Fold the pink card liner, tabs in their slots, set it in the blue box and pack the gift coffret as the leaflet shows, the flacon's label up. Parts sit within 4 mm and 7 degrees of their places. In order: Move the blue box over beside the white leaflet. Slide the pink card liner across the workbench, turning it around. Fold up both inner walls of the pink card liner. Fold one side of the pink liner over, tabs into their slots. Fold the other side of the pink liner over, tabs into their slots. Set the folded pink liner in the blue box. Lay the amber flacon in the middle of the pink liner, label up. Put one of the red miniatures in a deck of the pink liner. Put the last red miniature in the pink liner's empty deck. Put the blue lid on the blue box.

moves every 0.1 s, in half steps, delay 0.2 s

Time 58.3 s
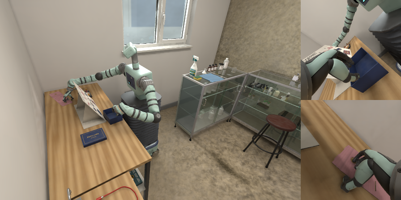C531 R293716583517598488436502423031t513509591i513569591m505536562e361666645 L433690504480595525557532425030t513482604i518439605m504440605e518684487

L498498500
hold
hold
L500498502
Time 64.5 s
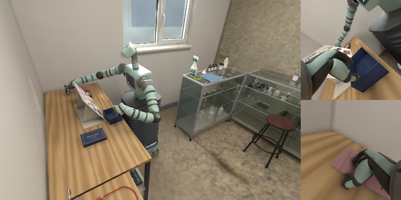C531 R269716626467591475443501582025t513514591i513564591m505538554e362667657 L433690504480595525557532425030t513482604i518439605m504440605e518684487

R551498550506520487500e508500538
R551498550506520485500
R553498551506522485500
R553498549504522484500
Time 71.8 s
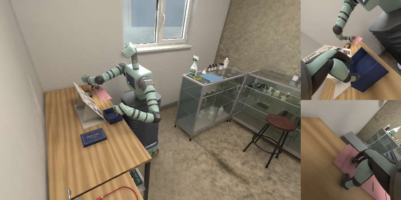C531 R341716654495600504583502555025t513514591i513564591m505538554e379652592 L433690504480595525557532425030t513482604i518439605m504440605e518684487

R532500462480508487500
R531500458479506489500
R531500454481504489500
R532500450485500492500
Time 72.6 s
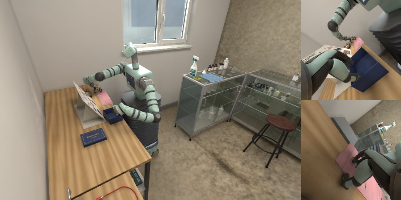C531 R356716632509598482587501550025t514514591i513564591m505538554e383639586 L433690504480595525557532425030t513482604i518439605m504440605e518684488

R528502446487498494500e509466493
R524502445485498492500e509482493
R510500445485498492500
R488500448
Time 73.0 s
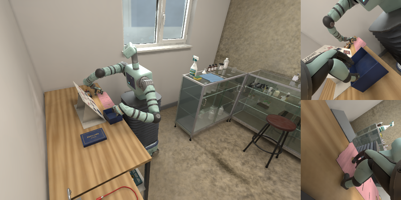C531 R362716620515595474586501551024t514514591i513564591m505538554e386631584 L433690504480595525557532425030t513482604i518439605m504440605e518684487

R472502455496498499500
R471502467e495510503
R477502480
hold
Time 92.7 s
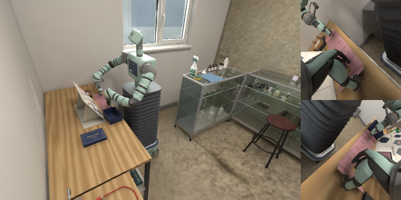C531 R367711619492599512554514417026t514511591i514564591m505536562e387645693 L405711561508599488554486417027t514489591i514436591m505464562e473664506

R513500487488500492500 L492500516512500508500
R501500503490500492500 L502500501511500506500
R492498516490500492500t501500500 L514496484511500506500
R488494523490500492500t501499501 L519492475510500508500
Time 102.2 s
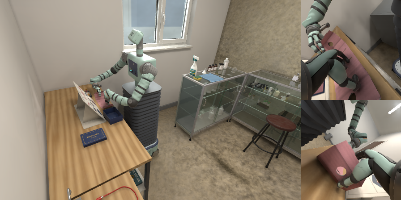C531 R368704598515583447556449435073t513498605i518584606m503584605e395662684 L397715576501600498556498417028t513489590i513433591m505464562e469669518

R515500482
R512488483t500498499
R508478488 Li499494503
R510478489496498499500
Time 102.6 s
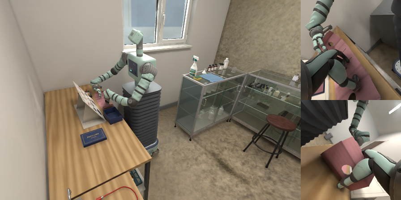C531 R370707595514583447556449435077t513494605i518584606m503584605e396663682 L397715576501600499556498417028t513489590i513433591m505464562e469669518

R511482487493498496500
R511484485489498494500t500502500
R511488487486498491500t500504501
R510492489486496491500t499505501
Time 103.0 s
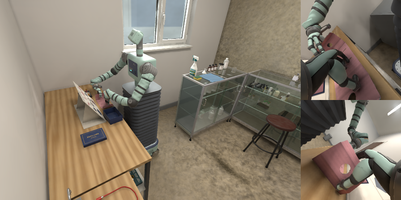C531 R372703592517581444556445437080t513491603i518584606m503584605e396664682 L397715576501600499556498417028t513489590i513433591m505464562e469669518

R508496490486496491500t499506502 Li499493503
R506498494491498495500
Rt499506502
Rt500506501 Li498493503
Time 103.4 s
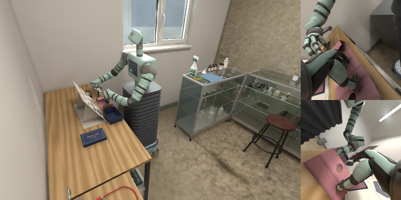C531 R373702590523574436553436445079t513493604i518584606m503584605e397666679 L397715576501600498556498417028t513489590i513433591m505464562e469669518

hold
hold
Ri500497500m500497500
Ri500491501m500484500
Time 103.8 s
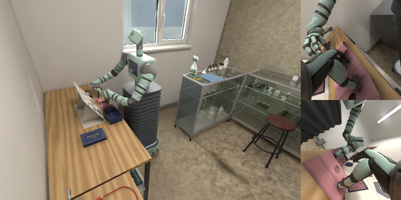C531 R374702590523573436553436445074t512497605i518584606m503584605e397666679 L397715576501600499556498417028t513489590i513433591m505464562e469669518

Ri500479501m500482500
Ri501479500m500485500 Li498493503
Ri501479499
Ri500480496
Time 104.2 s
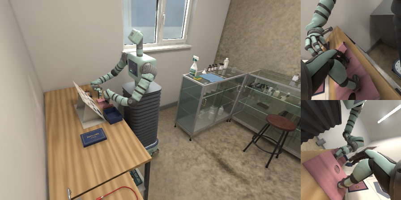C531 R374702590523574436553436445057t512497605i518566607m503567605e397666679 L397715576501600499556498417028t513489590i513433591m505464562e469669518

Ri499481494 Li498492503
Ri498482492
Ri498485492
Ri499489492
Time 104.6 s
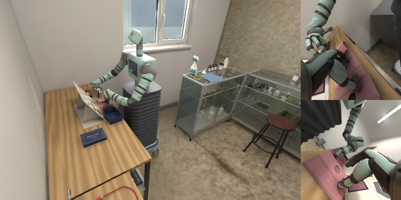C531 R374702590523574436553436445044t512497605i518542601m503565605e397666679 L397715576501600499556498417028t513489590i513432591m505464562e469669517

Ri499493493
Ri500495494
R500498500i500497494
R497500501512502508500i500497494
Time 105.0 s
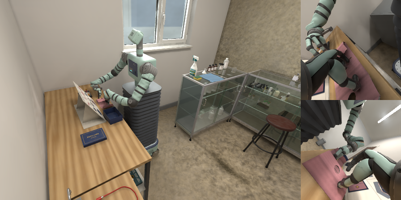C531 R374702590523574436553436445038t512497605i517531592m503565605e397666679 L397715576501600499556498417028t513489590i513432591m505464562e469669517

R495504503524504516500i500498494
R497504501524504516500
R500502500523506514500e484478516
R499504497523506512500
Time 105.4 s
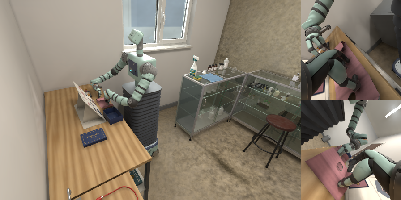C531 R373703590515583447557449436035t512499605i517527584m503565605e395663681 L397715576501600499556498417028t513489590i513432591m505464562e469669517

R499504496526504511500
R499506496529504508500
R499506496530504506500m500499500
R499508496530504504500
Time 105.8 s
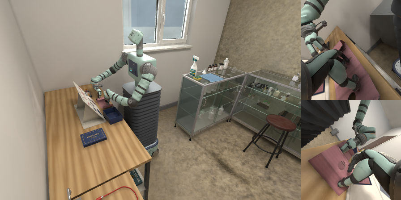C531 R372705590506593464558468425035t512499605i517527584m503565605e390658682 L397715576501600499556498417029t513489590i513432591m505464562e469669517

R499508496530504504500m500497499
R499506497526502504500
R497506497524502504500m500496499
R499506497524502504500m500496499
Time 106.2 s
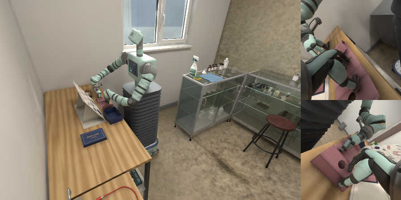C531 R372707590502599486557487419034t512499605i517527584m503565605e384654678 L397715576501600499556498417029t513489590i513432591m505464562e469669517

R498506499520500502500
R499506502510502501500m500497500
R503506503502506501500m500498501
R503506503500516500500m500500502
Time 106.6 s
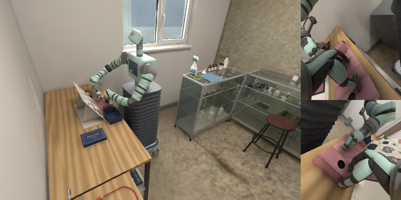C531 R371709590500600499556500417033t512499605i517527584m503563604e380651674 L397715576501600499556498417029t513489590i513432591m505464562e469669517

R501506503500528500500m500501502
R501504504500528500500m500501501
R501502504500524500500 Li499494503
R499502504500522500500m500496498
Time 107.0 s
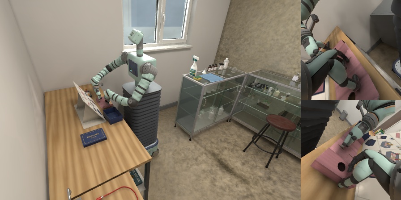C531 R372710590500600499541499409037t512498605i517527584m504567607e382652678 L397715576501600499556498417029t513489590i513432591m505464562e469669517

R499502504500518500500m499493497
R499502504500516500500
R501502504500514500500
R501500504500514500500
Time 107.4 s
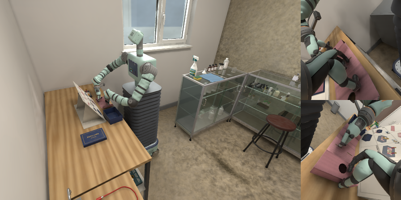C531 R372710591500600499528499404036t511498605i517527584m504565605e384653680 L397715576501600499556498417029t513489590i513432591m505464562e469669517

R499500504501514498500i499500502
R499500504500512500500t503502501i499501502
R499500504500512500500
R499500504500512500500i500502502
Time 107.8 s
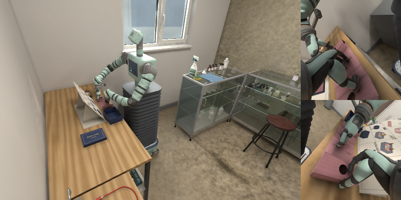C531 R372710591500600499520499402037t510497605i516527584m504565605e385653682 L397715576501600499556498417029t513489590i513432591m505464562e469669518

R499502504500512500500t504503501i501502502 Li499495503
R501502504502512501500
R501502504502512501500
R499502504500512500500
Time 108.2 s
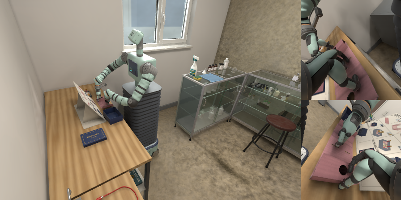C531 R372710591500600500512500401038t509496605i516527584m504566605e386653683 L397715576501600499556498417029t513489590i513431591m505464562e469669518

R499502504500512500500 Li499496503
R499504504500512500500
R499504504500512500500
Ri500501500
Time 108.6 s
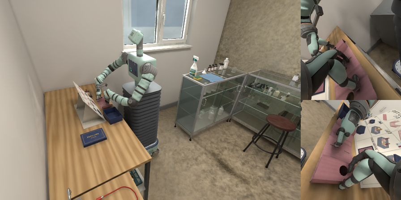C531 R372710592501600499505499400038t508496604i516527584m504566605e387654684 L397715576501600499556498417029t513489590i513431591m505464562e469669518

Li499497503
Ri500501500
L502510501
Ri500502502
R499502502502506501500 Li499497503
R500502500502508501500
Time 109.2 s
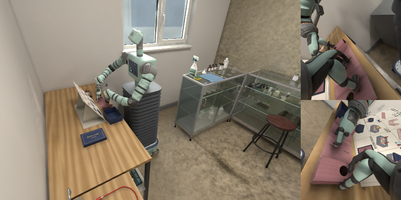C531 R372710592501600499502499400038t508496604i516527583m504567605e388654684 L397715576501600499556498417029t513489590i513432592m505464562e469669518

R498502499499508502500
R497502501500510500500
R497502503500510500500
R497502503500510500500
